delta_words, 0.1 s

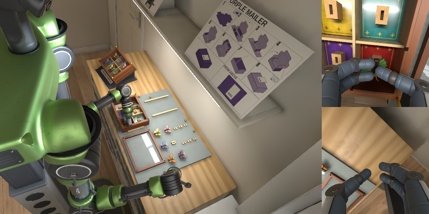R 155 1017 389, 0 100 1, -33 1 -94, 14, tips 0 -16 146, 12 15 147, -12 15 147. L -92 1133 850, -2 100 5, 43 5 -90, 1, tips 0 9 129, 12 -10 131, -12 -10 131. Base. Camera 1982, 8 75 66, 99 -11 0

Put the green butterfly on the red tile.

R close 1t500500500i500500500m500499500 L right 0 open 5t500503500i500497500m500497500 B500500500
